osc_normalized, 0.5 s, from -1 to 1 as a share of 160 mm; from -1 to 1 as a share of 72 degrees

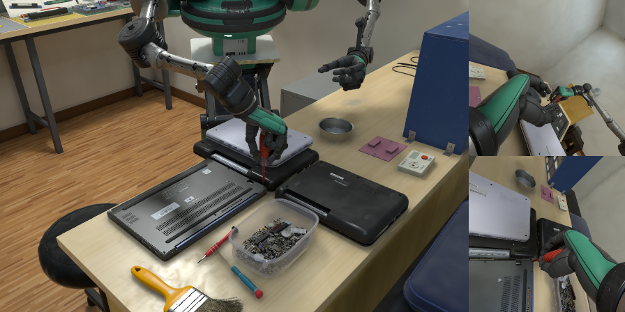R 580 4 101, 5 -5 -100, -21 98 -6, 10, tips 15 33 124, 24 58 125, 6 58 125, -10 43 56, -22 42 51. L 363 211 207, 37 -93 -2, -93 -36 -3, 42, tips 15 -18 124, 23 -75 126, 6 -75 125, -10 -40 66, -21 -39 60. Base. Camera 1373 -137 584, -85 8 -51, 11 99 -2

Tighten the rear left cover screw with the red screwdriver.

[0.006, 0.006, -0.024, 0.000, 0.000, 0.000, 0.99, 0.000, 0.000, 0.000, 0.000, 0.000, 0.000, 0.000, 0.000, 0.000, 0.000, 0.000, 0.000, 0.000, 0.000, 0.000, 0.000, 0.000, 0.000, 0.000, 0.000, 0.000, 0.12, 0.000, 0.000, 0.000, 0.000, 0.000, 0.000, 0.000, 0.000, 0.000, 0.000, 0.000, 0.000, 0.000, 0.000, 0.000, 0.000, 0.000, 0.000]
